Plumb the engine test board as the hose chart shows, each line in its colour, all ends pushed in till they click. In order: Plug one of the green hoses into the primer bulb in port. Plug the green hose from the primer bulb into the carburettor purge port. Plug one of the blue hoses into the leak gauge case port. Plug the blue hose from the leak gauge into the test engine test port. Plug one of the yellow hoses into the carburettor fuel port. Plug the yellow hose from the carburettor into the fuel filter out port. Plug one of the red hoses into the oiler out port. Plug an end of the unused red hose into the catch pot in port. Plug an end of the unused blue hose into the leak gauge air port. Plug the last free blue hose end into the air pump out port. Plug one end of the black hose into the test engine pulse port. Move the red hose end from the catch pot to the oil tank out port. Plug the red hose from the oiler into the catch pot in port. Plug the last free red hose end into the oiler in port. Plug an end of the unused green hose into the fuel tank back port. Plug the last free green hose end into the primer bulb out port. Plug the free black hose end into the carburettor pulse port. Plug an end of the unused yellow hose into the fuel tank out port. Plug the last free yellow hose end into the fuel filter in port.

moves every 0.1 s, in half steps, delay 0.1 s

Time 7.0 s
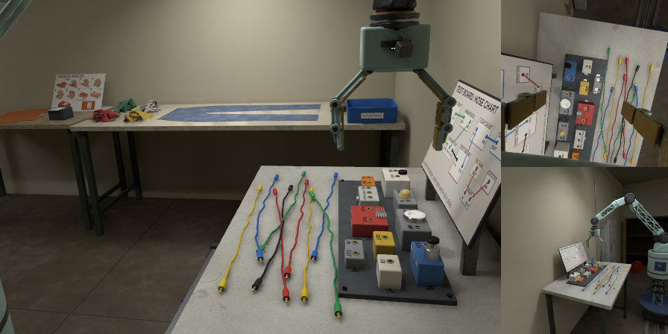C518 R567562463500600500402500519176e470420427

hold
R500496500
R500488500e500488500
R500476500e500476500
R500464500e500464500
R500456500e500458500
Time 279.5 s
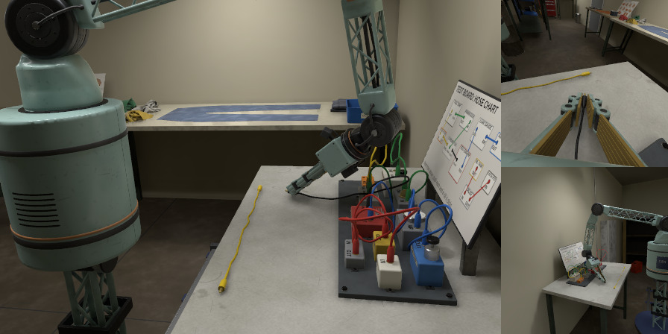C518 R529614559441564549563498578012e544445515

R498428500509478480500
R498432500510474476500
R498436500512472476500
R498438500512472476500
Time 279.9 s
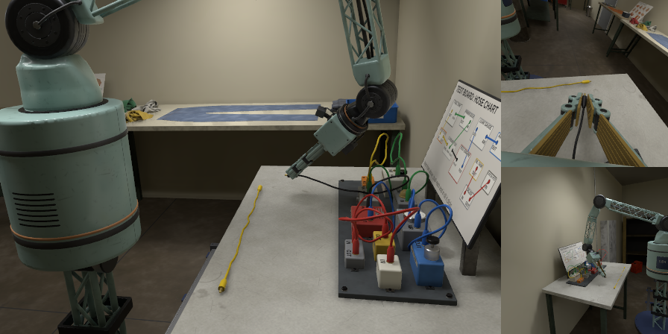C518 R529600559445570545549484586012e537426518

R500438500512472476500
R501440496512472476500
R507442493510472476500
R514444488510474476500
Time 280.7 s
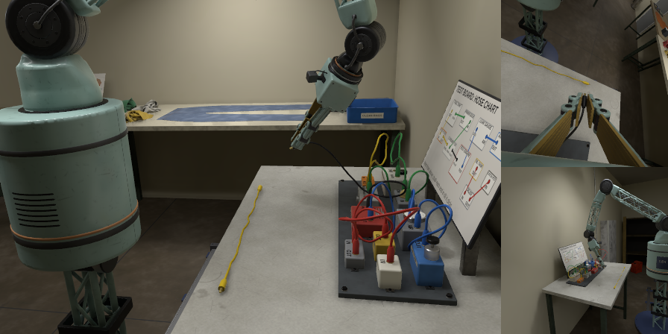C518 R533577554458582539502458591012e521398516

R541476467512474474500
R543482465512474474500
R543486465510474474500
R543488465510474474500
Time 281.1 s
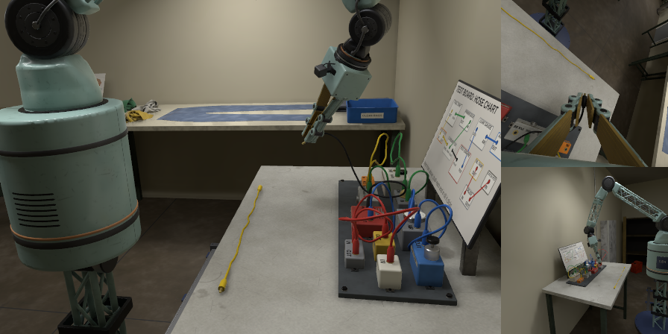C518 R542572547466585540477452584012e518394510

R543488463512474472500
R543488463512474472500
R545488462512474472500
R545488462512476472500
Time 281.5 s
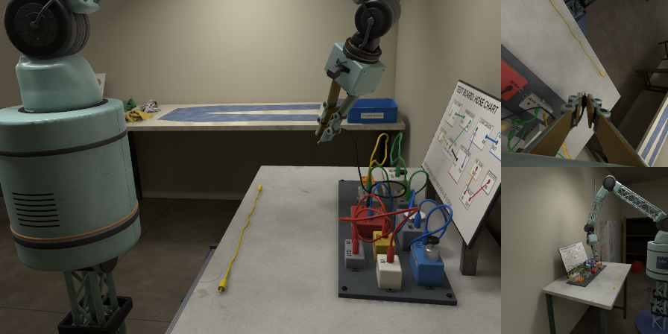C518 R551569540475588541452452573012e516391503

R545488462512476472500
R545488462512474472500
R545490462512474472500
R545492462512476472500
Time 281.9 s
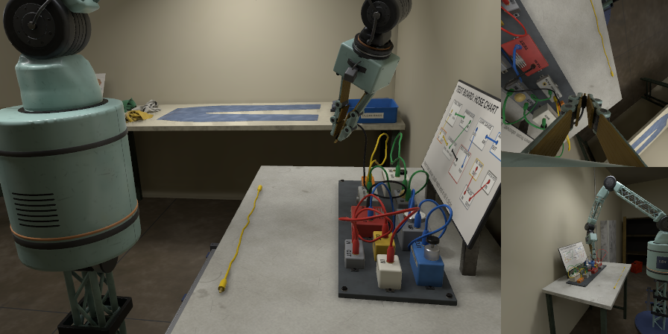C518 R560567532484588545430457558012e515390496

R545494462514476471500
R545502462514476471500
R545514462514474473500
R539530467512474474500
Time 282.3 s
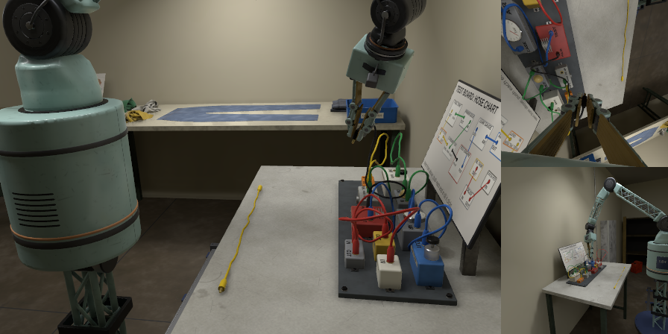C518 R569567524492586551414468540012e517394487

R532540475512476472500
R523550480513476470500
R514556486513476470500
R507564491512478472500
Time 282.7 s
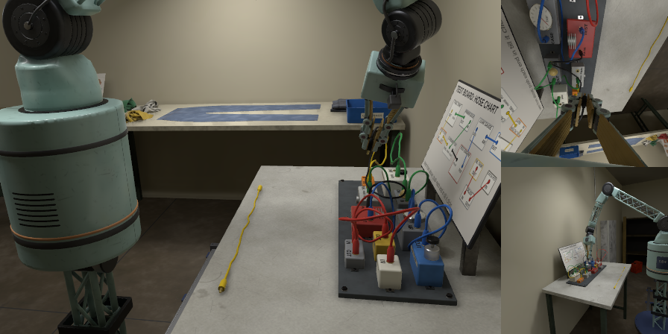C518 R575575519497582557403483519012e523404479

R501566496512478474500
R498568498509482480500
R500570500506488487500
R500562500503496491500
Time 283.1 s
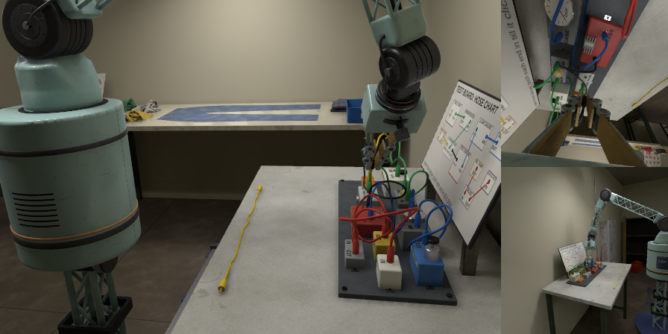C518 R576589518500578563400497503012e530417474

R500552500
R498542500
R498534500
R500526500
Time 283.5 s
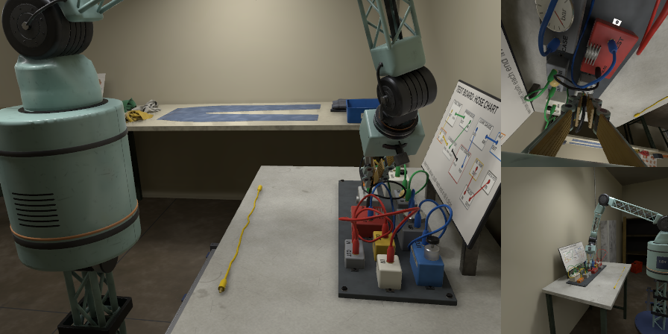C518 R576600518502577564400500502012e534425473

R500522500
R500520500
R500518500
hold
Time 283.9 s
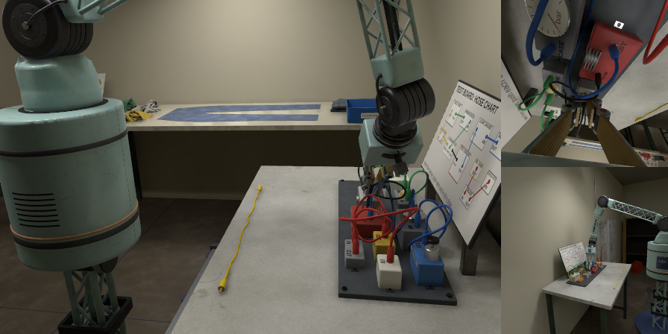C518 R576604518501577564400500502012e535428472

hold
hold
R500514500
R500522500
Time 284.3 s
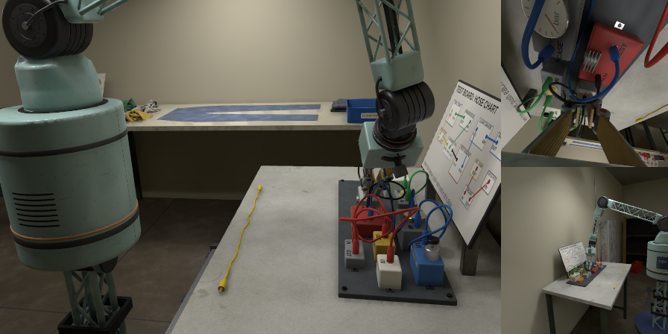C518 R576604518502577564400500502012e535429472

hold
R500516502
hold
hold
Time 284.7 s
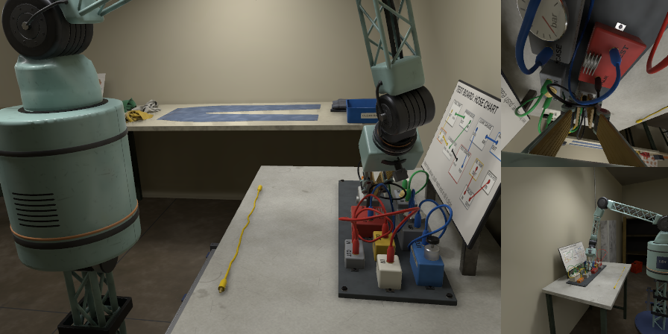C518 R576606518502576565400500502012e536430472

R500506502
R500502502498500500511
R500500502
R502500502498500500500
hold
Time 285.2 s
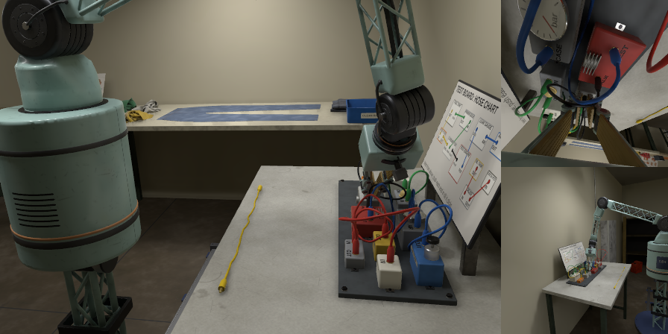C518 R576606518502577564400500502021e536430472

R500498498
R499492492
R500484486
R500468474
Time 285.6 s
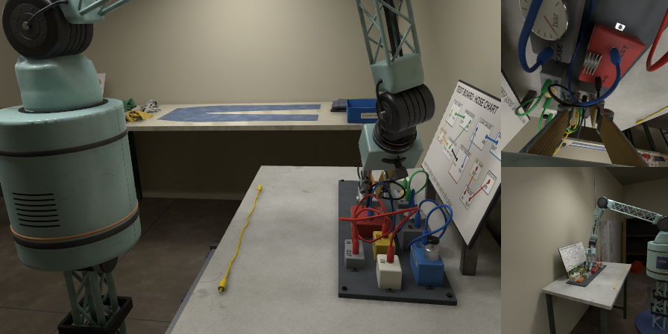C518 R576605517502577564400500502023e535428471

R498450462
R498430448
R497414444
R496402448495498505500
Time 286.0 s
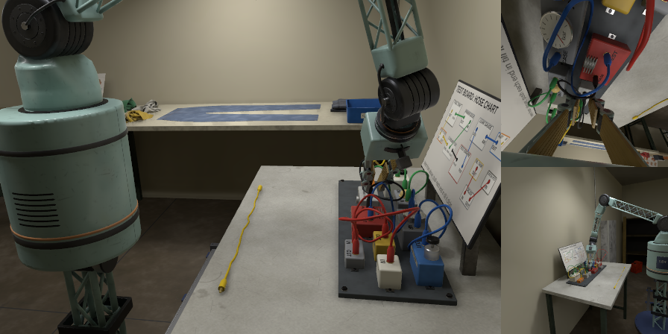C518 R575594509503577564400501503023e528417466

R491394459489498510509
R483398470480498517500
R470410476471498523522
R453438473466496526500
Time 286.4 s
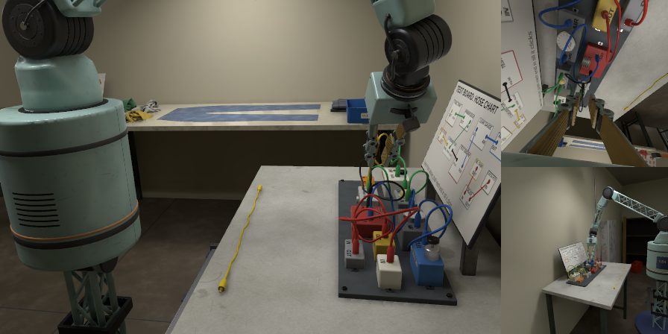C518 R572573500497583556400494504032e517398470

R440466465464496526513
R433492458463496524500
R431506458461496522500
R431514460459496521500
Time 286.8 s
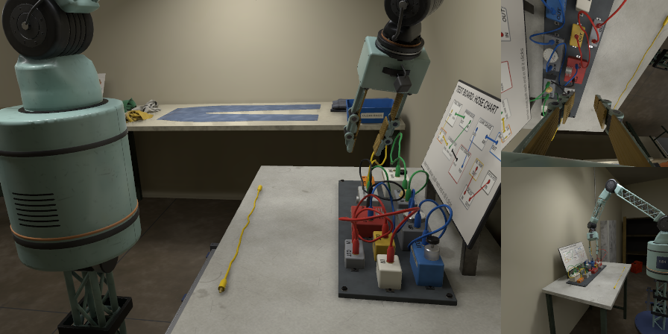C518 R560567493484592536402481506052e511389477

R435518462458496519500
R435518462456496519500
R435518462456494517500
R437518463456494513500
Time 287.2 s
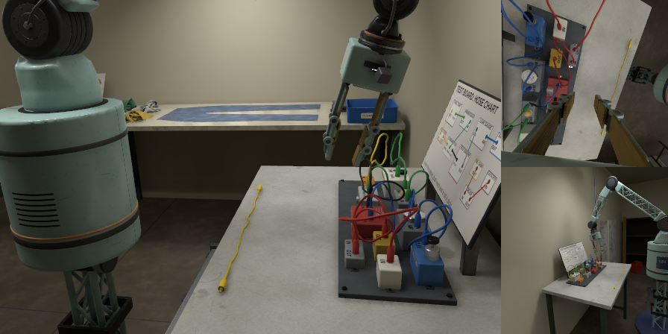C518 R546570485473596511405472512052e511387486

R435516464455494511500
R435516464453494510500
R436518466453494510500
R433520464453494508500
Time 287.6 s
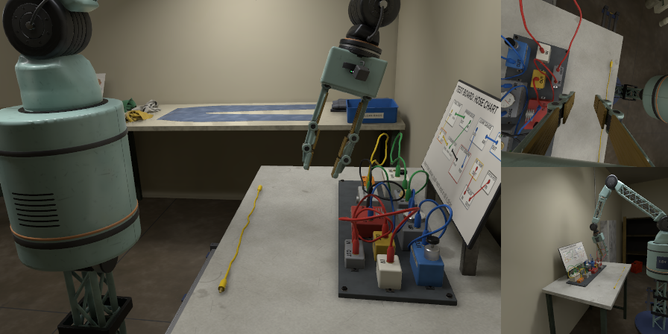C518 R533573477467593483406470517052e513388496

R433520462454492505500
R431520462454492503500
R431520462454492501500
R429522461453490499500
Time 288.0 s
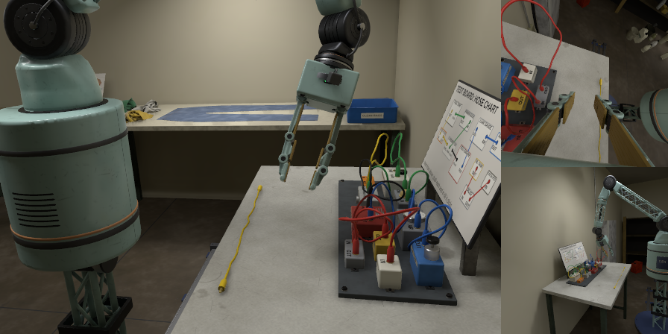C518 R519577469466583456406473523052e518394507

R427522459455490497500
R422524458457488495500
R422526456458488492500
R422530456460488492500
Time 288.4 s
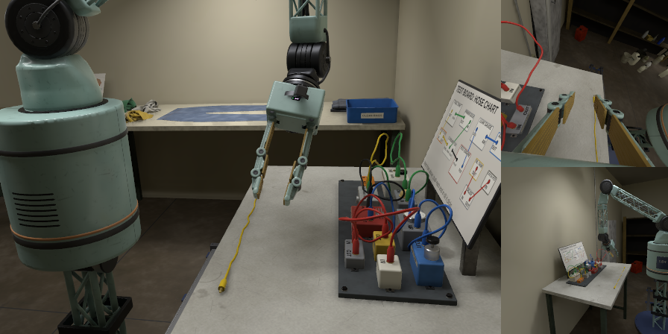C518 R504582460472568432404483523052e527409519

R424534457462490492500
R433542462467492493500
R444550468472492492500
R453556471477492494500
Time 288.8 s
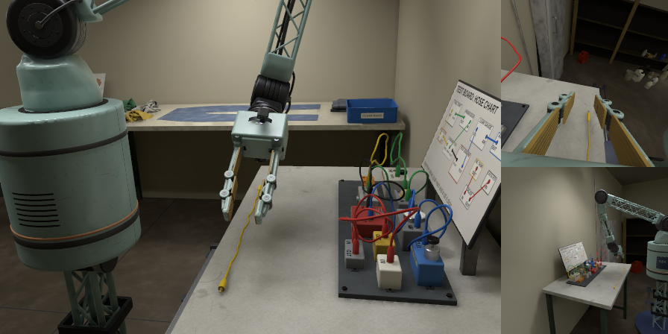C518 R489589452480552417402494520052e539435528

R460562476481494495500
R469566483487496496500
R478564487
R482556491
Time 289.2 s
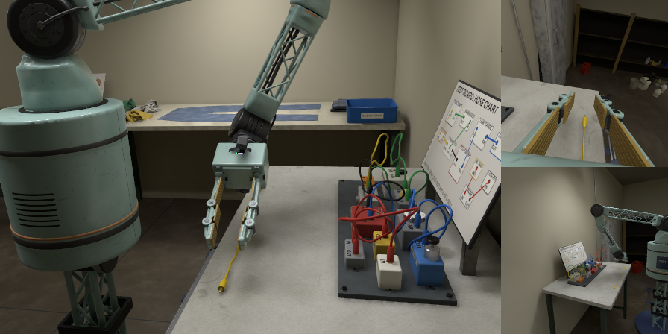C518 R482602447485542411401500516052e546462532

R487542492500500500500
R491528495
R498514498
hold
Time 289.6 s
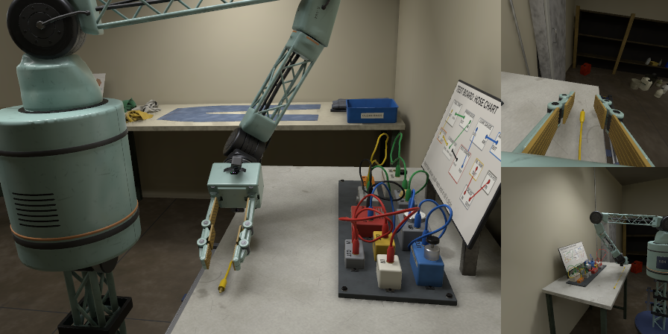C518 R479610446485541410401500516052e548471532

hold
hold
hold
R500508502500500500470
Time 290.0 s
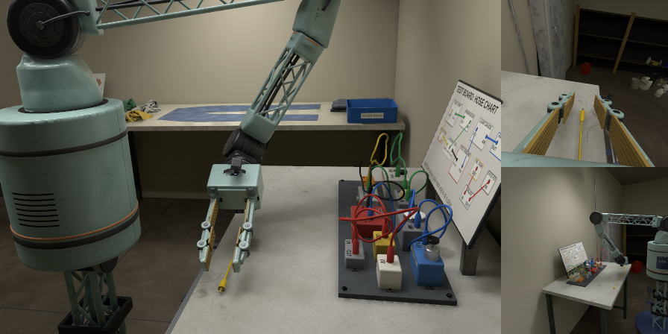C518 R479610446485542410401500516052e548471531

R501516504
R499528506
R499536508
R499536506502498500500
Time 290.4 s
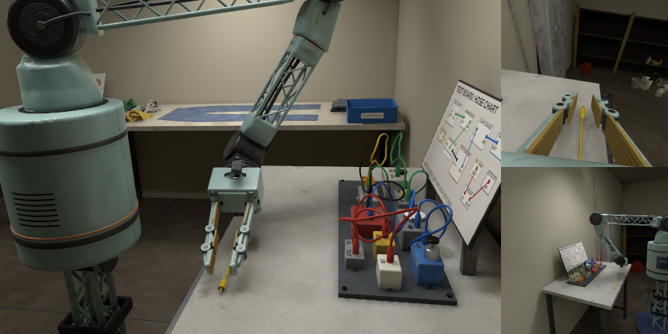C518 R479614447485542410401500516024e548476533

R501530504
R500520502502500500500
R500516502
R500510500
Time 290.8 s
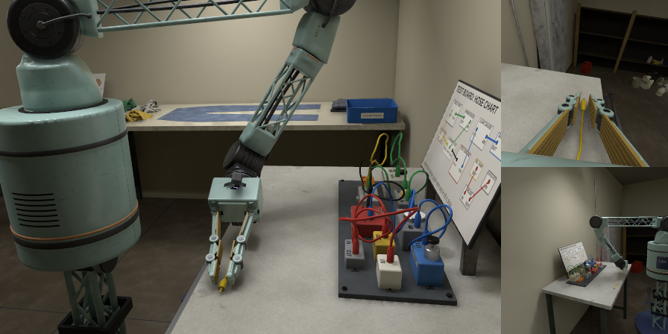C518 R479619447485542410401500516022e548481534

hold
hold
R500500500502500500478
hold
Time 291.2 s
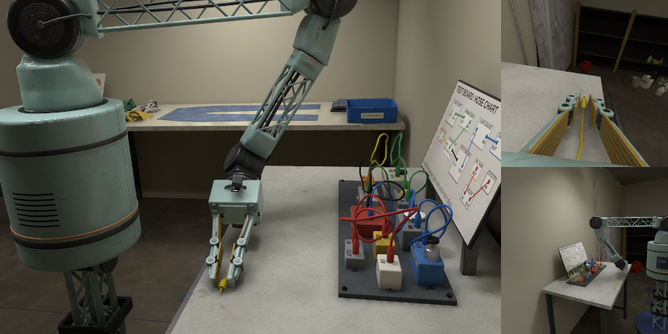C518 R479620447485542411401500516022e548481534

R500500500500500500500
hold
hold
hold
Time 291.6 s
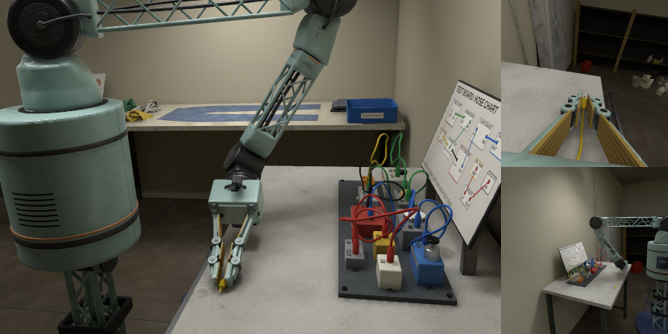C518 R479620447485542411401500516012e548481534

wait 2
R500490500
R500478500
R500460500502502498500
R500442502501504496500
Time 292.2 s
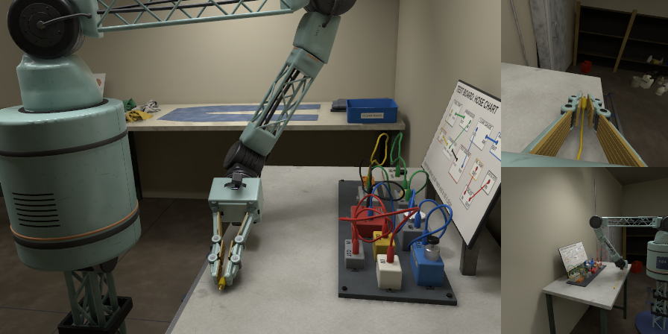C518 R479617447486543411401500516012e548477533

R508426509505510491500
R511416517506514487500
R523420531507520483500
R532430548509522480500
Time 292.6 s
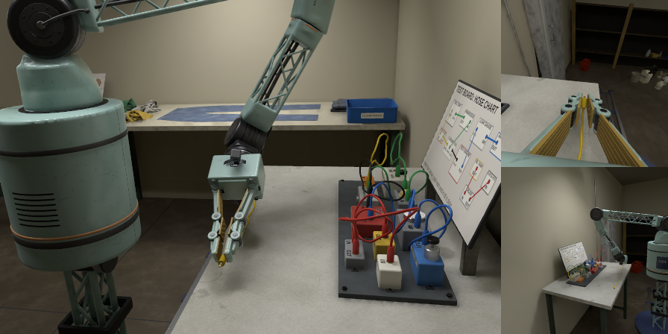C518 R481602450484548414403507522012e543451532

R545442564511526478500
R553454577512526476500
R558462584514526473500
R559466588516526473500
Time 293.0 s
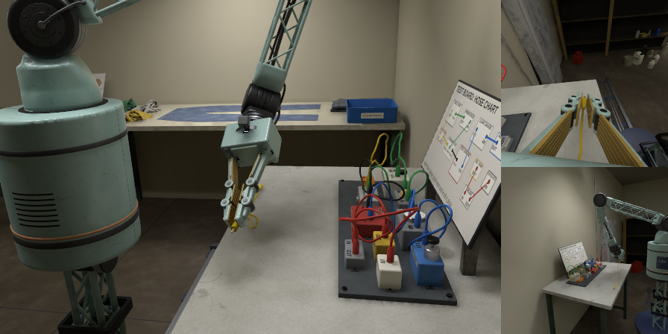C518 R490591464479558421410521539012e532424537

R559466588516526473500
R559466588516526473500
R561466588516526473500
R561466590518526473500
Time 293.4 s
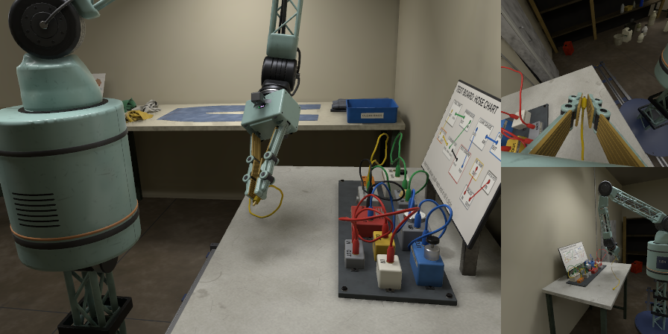C518 R502583482479569431424533556012e521405541

R559466588518526473500
R559468590518526473500
R559468588516526473500
R559468590518526473500
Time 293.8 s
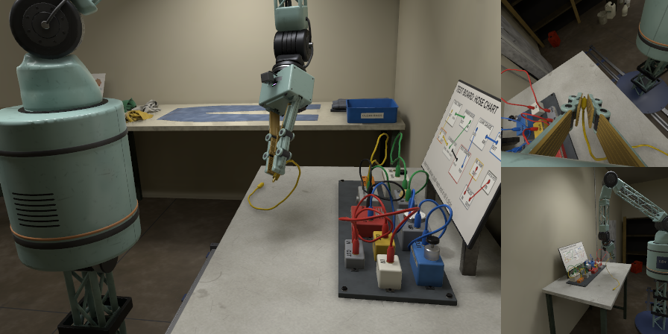C518 R514576500482579442443539572012e510391543

R559468590518526471500
R559468588518526471500
R563470587518526473500
R568470582518524473500
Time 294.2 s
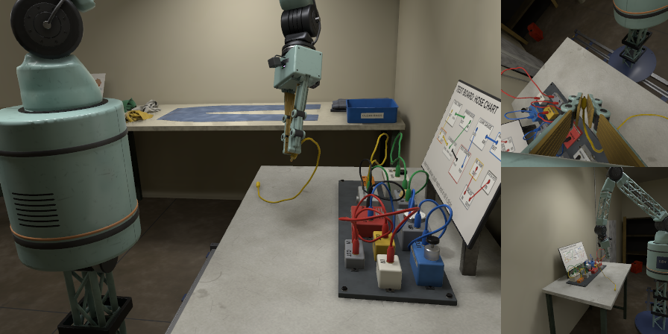C518 R526569518489588453465541585012e500382545

R577472577518524471500
R584476570518524471500
R591480564518524471500
R594482558518524471500
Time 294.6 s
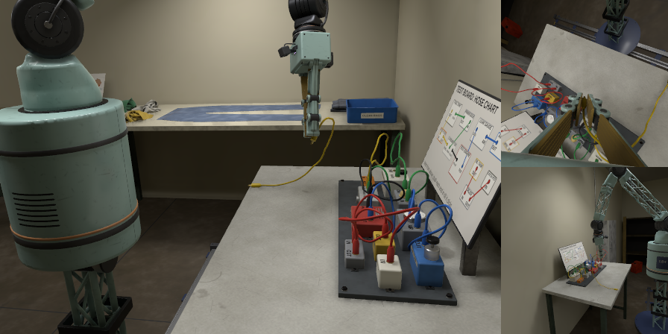C518 R541564533499593464488536593012e496378545

R594482556516524471500
R596482556515524469500
R598482557515524469500
R598482557517524467500
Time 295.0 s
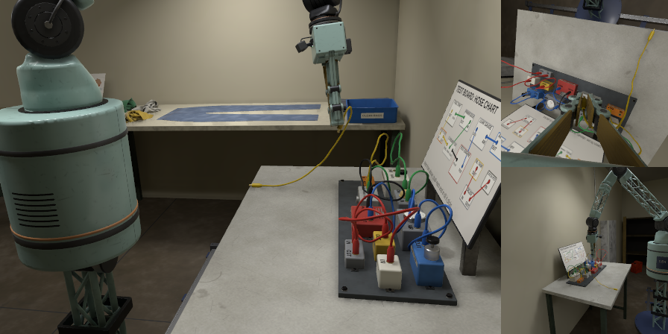C518 R561560544511595472511527596012e496378546

R598482555517524467500
R598482555517524467500
R598488557515522469500
R596502558513522470500
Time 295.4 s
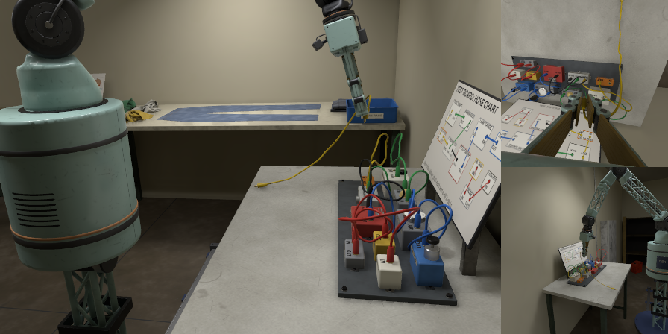C518 R580556555525594479533513594012e497380548

R585530551512518474500
R561566539509512480500
R534594523506504487500
R512604512503500491500
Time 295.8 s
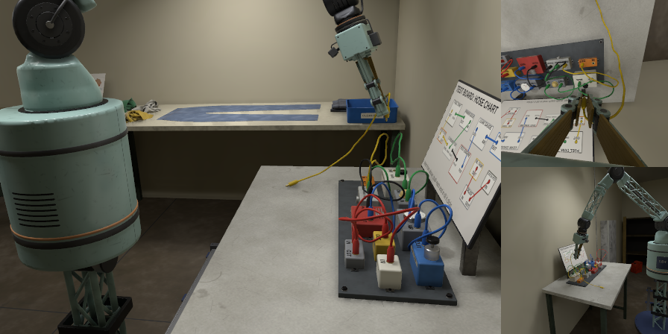C518 R595565564534592481545502589012e506392555

R499598506
R496584503
R496572501
R496560501
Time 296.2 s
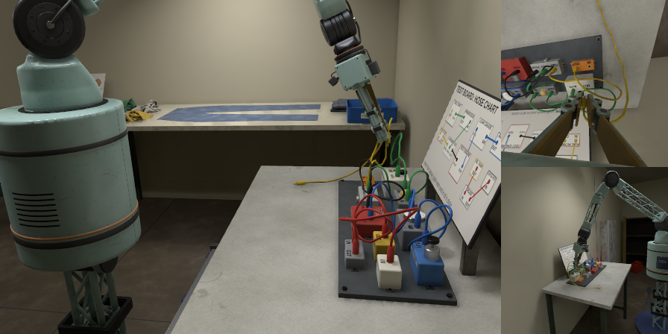C518 R595583566537591481545501589012e513404559

R496550501
R498546500
R502540500
R510532498
